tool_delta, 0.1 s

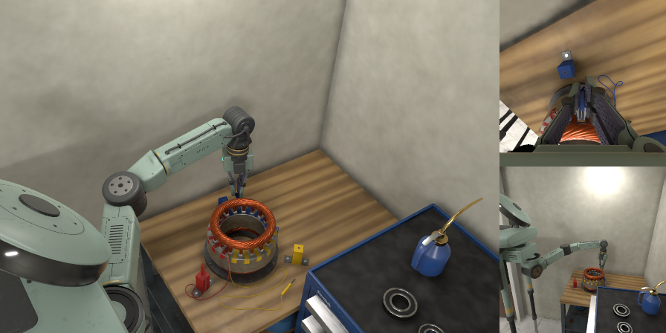R 11 1075 1079, 1 100 -6, 99 0 17, 8. Base. Camera 1989, 3 67 74, 100 -5 0

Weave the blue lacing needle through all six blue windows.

R472499502500499500493
